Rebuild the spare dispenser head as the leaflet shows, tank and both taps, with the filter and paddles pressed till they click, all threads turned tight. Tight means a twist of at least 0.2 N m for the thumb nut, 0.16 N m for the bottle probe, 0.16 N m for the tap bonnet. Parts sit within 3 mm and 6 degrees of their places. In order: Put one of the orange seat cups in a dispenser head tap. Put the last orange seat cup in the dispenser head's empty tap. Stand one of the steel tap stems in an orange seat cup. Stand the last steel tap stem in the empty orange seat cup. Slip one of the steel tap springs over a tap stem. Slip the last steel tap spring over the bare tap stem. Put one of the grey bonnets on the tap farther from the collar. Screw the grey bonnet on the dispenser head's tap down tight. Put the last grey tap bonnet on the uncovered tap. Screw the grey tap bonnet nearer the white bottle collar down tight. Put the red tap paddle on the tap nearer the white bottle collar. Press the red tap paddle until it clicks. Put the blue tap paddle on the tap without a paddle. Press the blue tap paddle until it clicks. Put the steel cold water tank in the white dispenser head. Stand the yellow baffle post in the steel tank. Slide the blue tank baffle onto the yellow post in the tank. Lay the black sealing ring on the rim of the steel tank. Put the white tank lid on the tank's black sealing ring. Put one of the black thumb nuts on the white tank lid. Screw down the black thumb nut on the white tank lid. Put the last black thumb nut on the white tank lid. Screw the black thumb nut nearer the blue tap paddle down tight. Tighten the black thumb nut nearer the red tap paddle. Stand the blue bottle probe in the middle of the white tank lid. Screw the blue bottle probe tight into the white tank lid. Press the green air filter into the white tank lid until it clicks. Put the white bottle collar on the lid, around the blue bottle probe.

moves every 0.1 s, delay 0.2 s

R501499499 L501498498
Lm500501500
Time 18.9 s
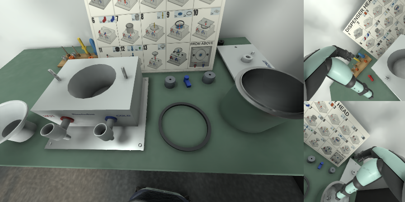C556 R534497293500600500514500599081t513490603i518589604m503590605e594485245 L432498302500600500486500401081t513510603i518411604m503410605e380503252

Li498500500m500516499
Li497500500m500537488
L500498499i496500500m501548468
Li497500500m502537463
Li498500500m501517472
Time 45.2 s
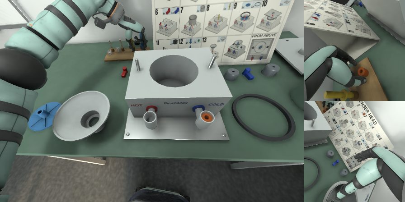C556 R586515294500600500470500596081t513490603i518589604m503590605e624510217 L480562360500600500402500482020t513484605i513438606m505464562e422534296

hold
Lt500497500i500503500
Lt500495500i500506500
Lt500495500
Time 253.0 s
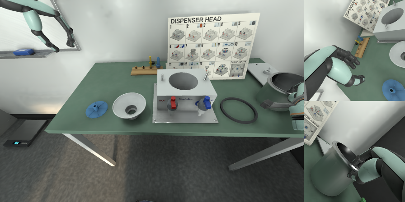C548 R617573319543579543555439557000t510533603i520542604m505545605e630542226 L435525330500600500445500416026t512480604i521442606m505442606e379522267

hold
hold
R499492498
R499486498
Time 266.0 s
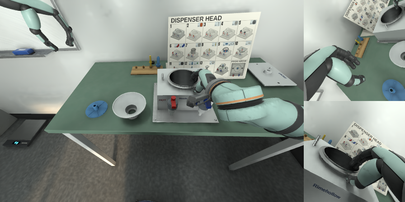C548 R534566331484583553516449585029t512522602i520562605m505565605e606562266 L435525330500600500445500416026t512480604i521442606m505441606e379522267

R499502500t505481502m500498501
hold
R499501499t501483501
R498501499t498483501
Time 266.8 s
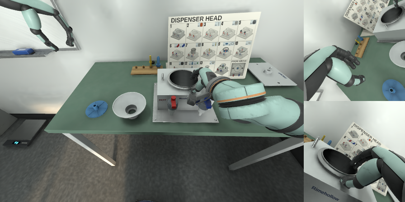C548 R534565331483584552516450585035t519514604i520561605m505561606e606561266 L435525330500600500445500416026t512480604i521442606m505442606e379521267

Rt493488500
Rt493490500
Rt492491499
Rt492492499
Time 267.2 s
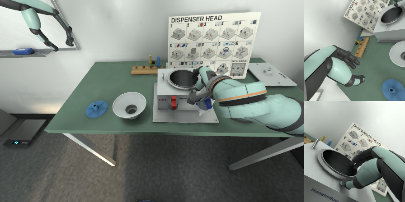C548 R534564331483584552516450585038t516511605i520561605m505561606e606560266 L435525330500600500445500416026t512480604i521442606m505441606e379521267

Rt492493499
R501501499t492494499
Rt492495499
R502499498t493496499
R503492493t494497500
R505481488t496498500 L503498500t500499500m500501500
R508470487498498499500t503505500 L509499506
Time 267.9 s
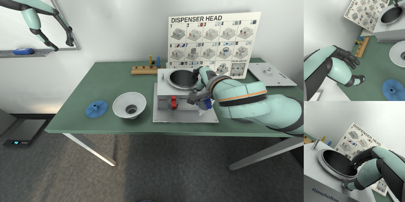C548 R534564331483584552516450585039t509510604i520561605m505561606e606560266 L435525330500600500445500416026t512480604i521442606m505441606e379521267

R511465488495496498500t505508500 L516500514500499500500
R521467489490493497500t505508500 L523503522501497500500
R531471489487491495500t503505500 L529507529501496500500
R539476486487490494500 L534512532501496499500
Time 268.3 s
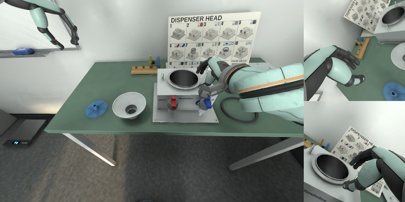C548 R538552326483587547511454588036t510513604i520561605m505561606e612548262 L440525335500600500446500416024t512479604i521442606m505442606e384522275

R545482483487490494500 L535515533502496499500
R548486482488491494500 L534518532502496500500
R548489482488491494500 L533520532502495500500
R548493482488491494500 L531523532502495499500
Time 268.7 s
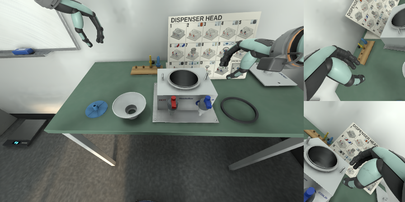C548 R556543319486595527494472596032t512517604i520561605m505561606e622539247 L454531349501600501451501413024t512479604i521442606m505442606e396525288

R547495482489492493500 L531525531502496499500
R544497483490492492500 L530526530502496500500
R540498485490492493500 L530527530502496500500
R531499489492495495500 L529528529502496499500
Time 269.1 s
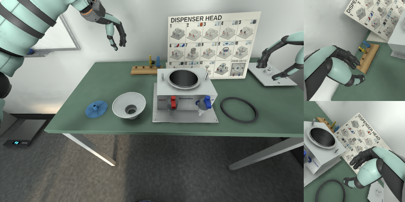C548 R576540311493599509479489597032t512517604i520561605m505561606e627533232 L468542364501600502457502410024t512479604i521442606m505442606e410530297

R521500492496497497500 L528529528502496499500
R510499495498499498500 L525528526502496499500
L522524523502497500500
R499499499 L517519517502498500500
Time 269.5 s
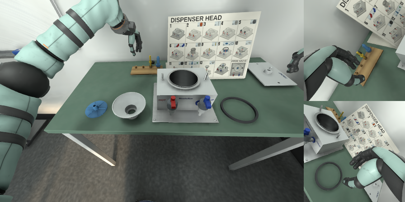C548 R589540306499600500471499596032t512517604i520561605m505561606e628531227 L481555377501600502463503407024t512479604i521442606m505442606e425536303

L511513511
L504506505
hold
hold
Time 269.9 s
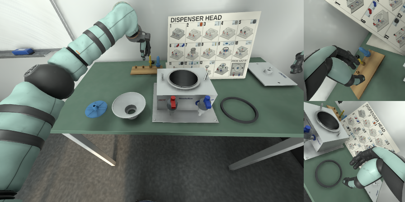C548 R589541306499600499472500596032t512517604i520561605m505561606e628531227 L488563384501600503465504406024t512479604i521442606m505442606e434538304

hold
hold
hold
R498499500
L498499498
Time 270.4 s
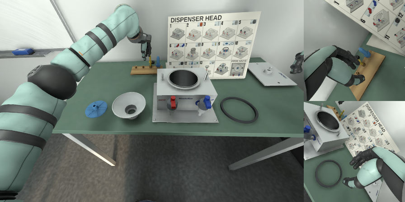C548 R589541306500600499472500596032t512517604i520561605m505561606e628531227 L488563384501600504465504406024t512479604i521442606m505442606e434538304

hold
hold
hold
B504500500
B515500500
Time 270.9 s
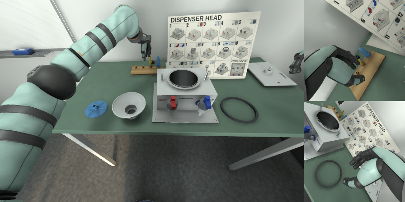C548 R589541306500600499472500596032t512517604i520561605m505561606e628531228 L488563384501600504465504406024t512479604i521442606m505442606e434538304

L499500501 B529500500
B539500500
B543500500
B540500500
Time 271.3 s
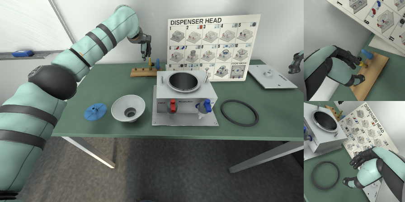C548 R589541307500600500472500596032t512517604i520561605m505561606e628532233 L488563385501600505465505406024t512479604i521442606m505442606e436539308

B532500500
B519500500
hold
hold
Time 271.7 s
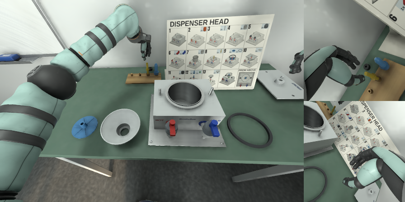C549 R588541306499600499472501596032t512517604i520561605m505561606e627530226 L487563383501600504465504406024t512479604i521442606m505442606e433538303

hold
hold
hold
hold
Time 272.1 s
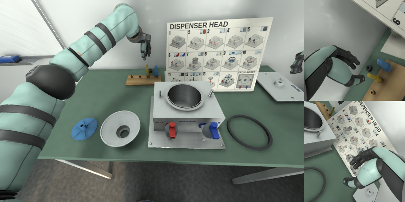C548 R589540306500600500472500596032t512517604i520561605m505561606e628531228 L488562384501600505465505406024t512479604i521442606m505442606e434539305

hold
hold
hold
hold
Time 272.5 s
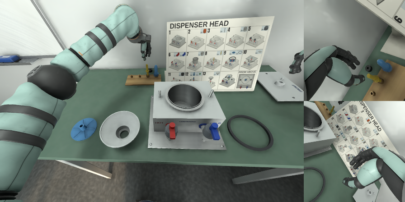C548 R589541306499600499472500596032t512517604i520561605m505561606e628531227 L487563384501600504465504406024t512479604i521442606m505442606e434538304

L499510499
L499521498
L498528498
L498528498
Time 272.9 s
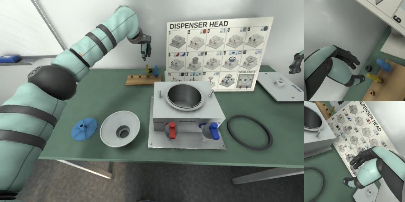C548 R589541306499600499472500596032t512517604i520561605m505561606e628531228 L487568384501600504465504406024t512479604i521442606m505442606e433541304

L499523498
L499516498
L499508499
hold
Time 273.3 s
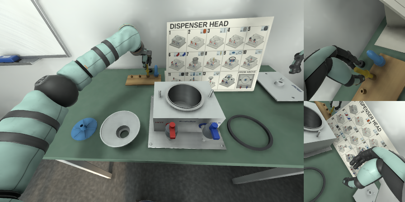C548 R589541306500600499472500596032t512517604i520561605m505561606e628531227 L488578384501600504465504406024t512479604i521442606m505442606e431547304

hold
L499498498t500498500i499504500m500504500
Lt500495500i499506500m500506500
Li500506499
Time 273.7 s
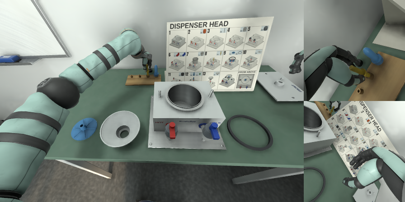C548 R589541306500600499472500596032t512517604i520561605m505561606e628531228 L487579384501600504465504406022t512478604i520444606m505444606e431548304

Lt500496500i500506499m500506499
Lt500496500i500506500m500506500
Lt500496500i500504500m500505500
Lt500496500i500504500m500505500
